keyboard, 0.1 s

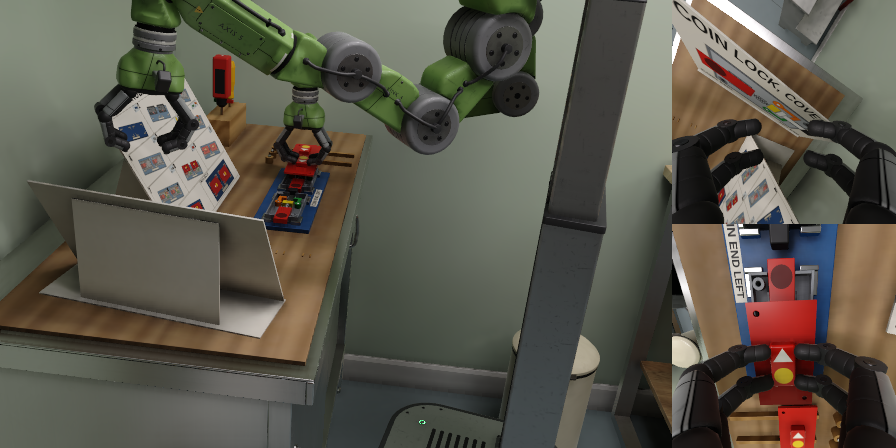R -44 566 1595, 0 100 0, -99 0 12, 21, tips 18 -20 130, 18 18 129, -18 18 130, -18 -19 130. L -265 356 1026, -13 99 -5, -91 -14 -38, 45, tips 18 31 131, 18 -30 131, -18 -30 131, -18 29 130. Base. Camera 621, 3 41 91, 100 -6 0

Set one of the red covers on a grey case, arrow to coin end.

R> f1 s7 x15 L> x1
